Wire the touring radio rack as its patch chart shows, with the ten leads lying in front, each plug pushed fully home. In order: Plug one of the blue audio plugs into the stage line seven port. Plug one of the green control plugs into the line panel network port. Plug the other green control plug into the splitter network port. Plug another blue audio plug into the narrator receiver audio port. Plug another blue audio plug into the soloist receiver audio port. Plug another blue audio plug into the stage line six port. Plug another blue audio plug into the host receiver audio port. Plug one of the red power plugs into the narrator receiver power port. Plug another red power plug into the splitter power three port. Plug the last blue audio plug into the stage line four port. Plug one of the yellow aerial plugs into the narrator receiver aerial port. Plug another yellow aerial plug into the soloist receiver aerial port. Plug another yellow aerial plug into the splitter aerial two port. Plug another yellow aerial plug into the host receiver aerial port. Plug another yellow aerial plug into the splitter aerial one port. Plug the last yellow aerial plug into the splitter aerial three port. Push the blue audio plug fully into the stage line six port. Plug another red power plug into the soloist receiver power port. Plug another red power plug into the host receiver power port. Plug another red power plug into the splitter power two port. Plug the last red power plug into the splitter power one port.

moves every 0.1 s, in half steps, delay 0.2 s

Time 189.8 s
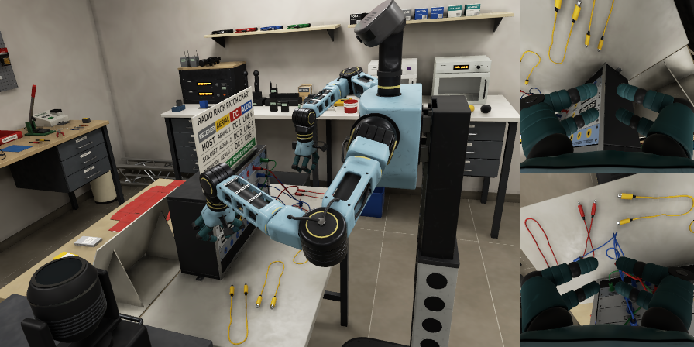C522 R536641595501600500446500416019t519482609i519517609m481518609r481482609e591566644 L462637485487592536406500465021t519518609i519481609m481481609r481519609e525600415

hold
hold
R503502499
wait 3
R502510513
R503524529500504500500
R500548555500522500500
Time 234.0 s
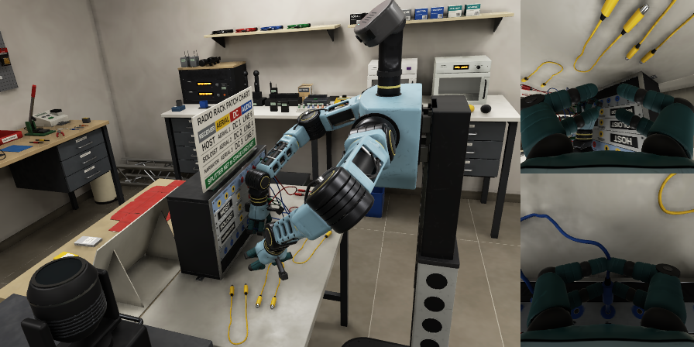C522 R487682557496600502465500406000t519495607i519506607m481512608r481488607e544595599 L492665492477576560407500464021t519518609i519481609m481481609r481519609e532574405

R478496511
R474496513r500517486
R473498512
R474500513
R474500513
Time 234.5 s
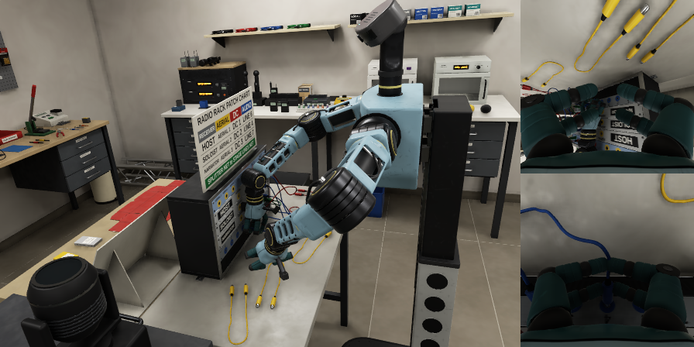C522 R484682558496600502465500406000t519495607i519506607m481512608r481488607e544596596 L493664492477576560407500464021t519518609i519481609m481481609r481519609e532575405

R481500510
hold
hold
hold
hold
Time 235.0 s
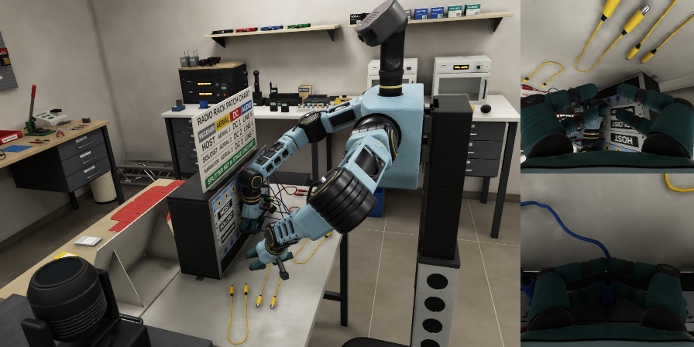C522 R481682559496600502465500406000t519495607i519506607m481512608r481488606e543596595 L493664491477576560407500464021t519518609i519481609m481481609r481519609e532575405

R498500504500500500500
R504498502
R504498500
R507498499
hold
hold
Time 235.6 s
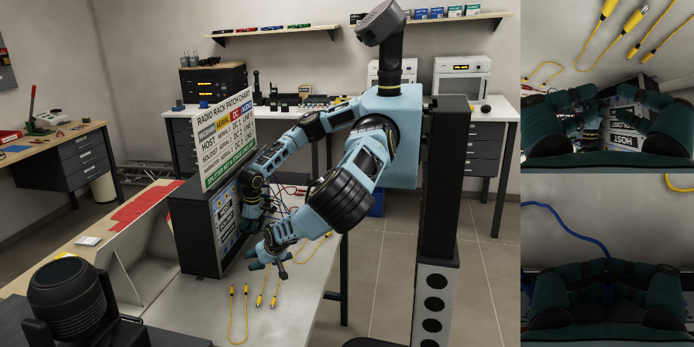C522 R482682559495600502465500406000t519495607i519506607m481512608r481488607e543596596 L492665492477577560407500464021t519518609i519481609m481481609r481519609e532575405

hold
Rm500482484
Rt500506494i500490490m500486489r500512491
Rt500495499i500502498m500497497r500502498
R504500500t500488501i500512501m500505500r500494502
Rt500487503i500514503m500506501r500493503
R504500500t500490502i500513503m500506501r500493503
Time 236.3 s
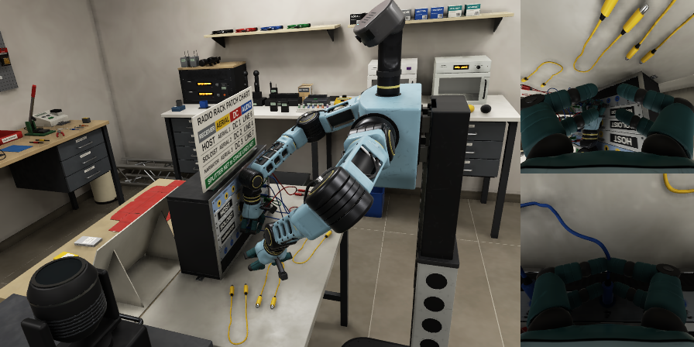C522 R482682559496600502465500406000t519492607i519507606m481514608r481487607e543596596 L492665492477577560407500464021t519518609i519481609m481481609r481519609e532574405

Rt500496501i500507502m500503501r500496502
Ri500502500r500499500
R502498501i500499500
R504490500
R510480499e497482510
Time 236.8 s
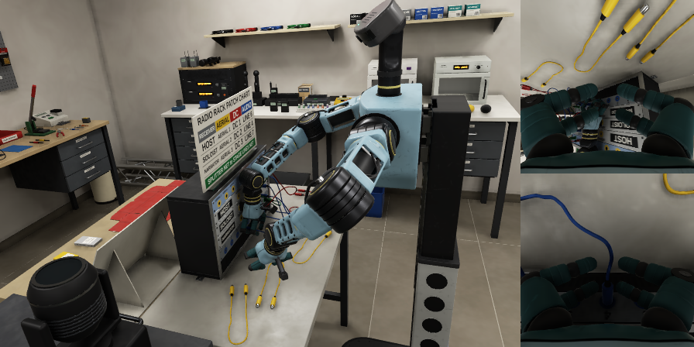C522 R482682559496600502465500406023t519481609i519520609m481519609r481481609e543596596 L492665492477576560407500464021t519518609i519481609m481481609r481519609e532574405

R521466495
R533454490499502497500
R554446480498512495500
R578442470497524494500
R604444456497544494500
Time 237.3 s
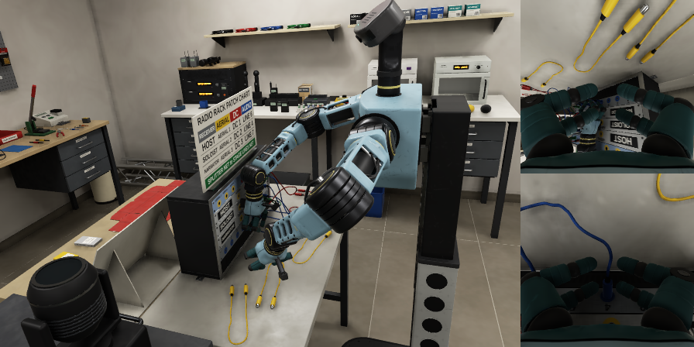C522 R485676557496600502464500407022t519481609i519519609m481519609r481481609e544591601 L492665492477576560407500464021t519518609i519481609m481481609r481519609e532574405

R622450448497562494500e516476543
R620464456498570495500e512482532
R610478469497574496500
R606492489499586497500
R609500505499598497500
